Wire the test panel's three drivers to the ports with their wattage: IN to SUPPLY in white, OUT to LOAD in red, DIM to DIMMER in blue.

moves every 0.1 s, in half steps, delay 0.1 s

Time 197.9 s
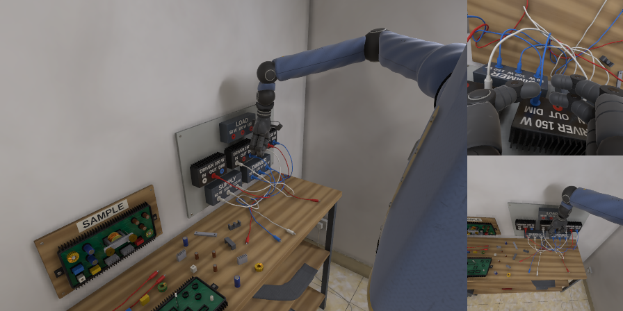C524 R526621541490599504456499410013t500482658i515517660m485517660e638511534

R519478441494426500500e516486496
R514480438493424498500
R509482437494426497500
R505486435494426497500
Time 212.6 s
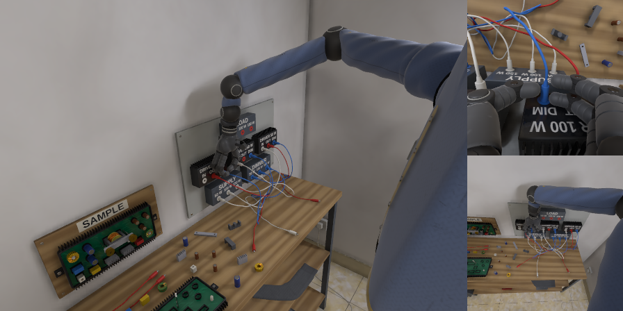C524 R487628511488599501436493423013t500481658i515517660m485517660e597507530

R534474472500468500500
R541478470497452500500
R547486468496438498500e537484504
R551490464496428498500
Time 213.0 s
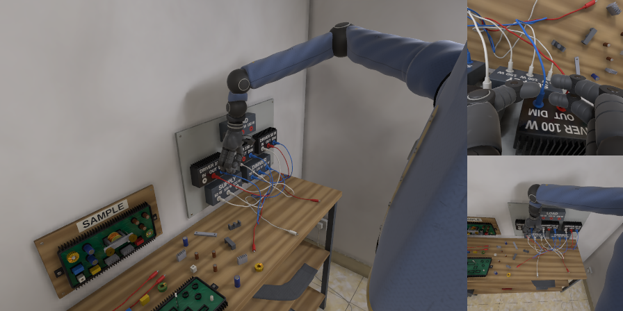C524 R495623505488599497461492408013t500481658i515517660m485517660e606503531

R551492461496422498500
R554498464497420497500
R554500467497420497500e521492502
R555504465496420496500e510486499
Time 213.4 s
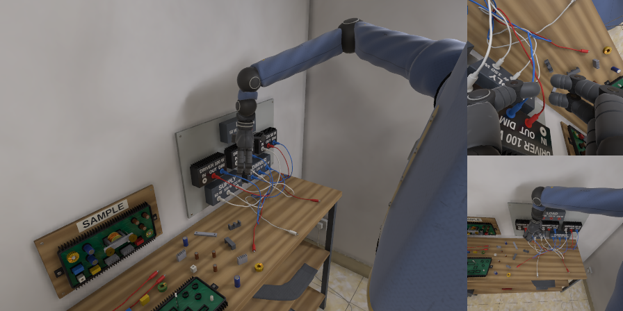C524 R506622497492599489518490402013t500481658i515517660m485517660e612501531

R555508465496422496500e503486497
R554512467496422496500e497490497
R554514467499420496500e487490495
R554518467499420496500e482492495
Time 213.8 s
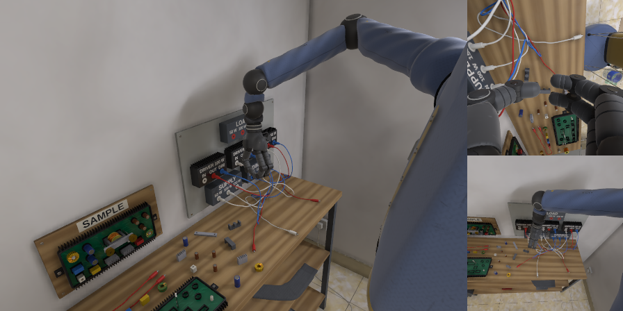C524 R517624491501599484564487424013t500481658i515517660m485517660e613498531

R554522467499420496500e479492495
R555526468500422494500e472496493
R555530468500422494500e469498493
R555534468500422494500e470500495
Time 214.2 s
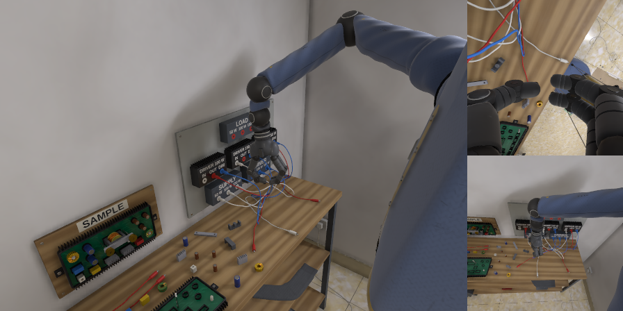C524 R529630485512599488595485473013t500481658i515517660m485517660e609495530

R554540469500424494500e463504493
R554546469503424494500
R551550469503428494500
R545552472502434496500
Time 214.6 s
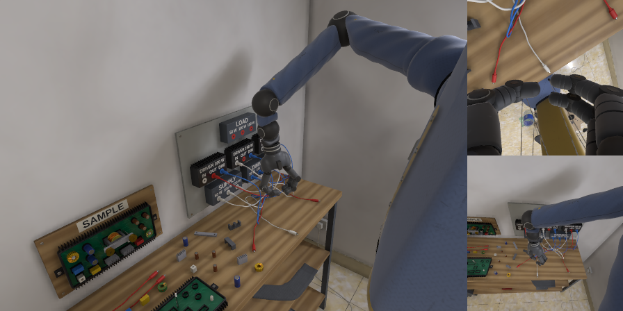C524 R543640478520598500591481536013t500481658i515517660m485517660e599497528

R536552477501444499500
R528548480501456499500e483552505
R520542484501466499500e495560510
R513532488501476499500e494548505
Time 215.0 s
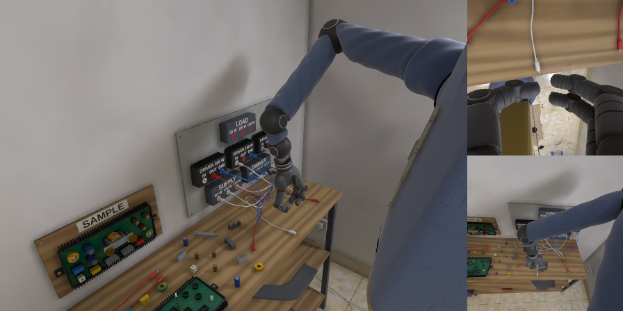C524 R550652474520598508570480568013t500481658i515517660m485517660e594507529

R507520490501486499500e496522504
R502506493
hold
hold
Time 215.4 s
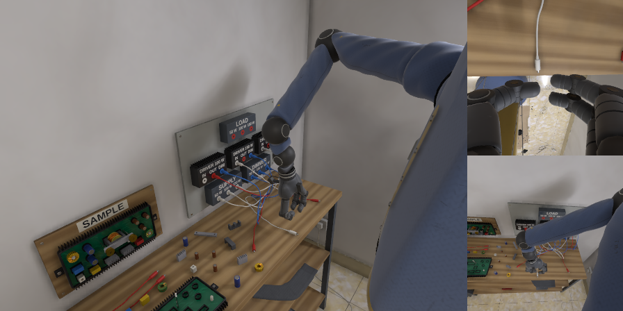C524 R551656473520597511564479574013t500481658i515517660m485517660e592509528

hold
R499510499
R496522501
R494532503501498501500
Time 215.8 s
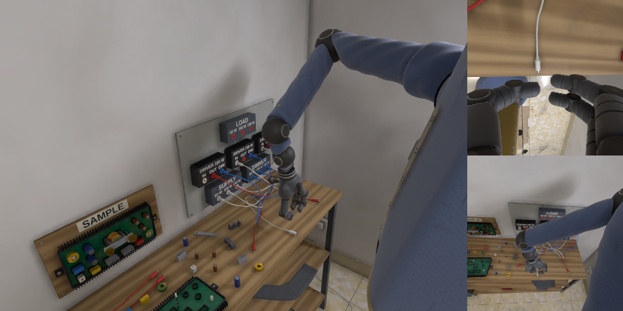C524 R551657473520597511564479574013t500481658i515517660m485517660e592510529

R494538503501494501500
R494548503500492500500
R493554504500492500500e503556506
R493556504501494501500e510572507
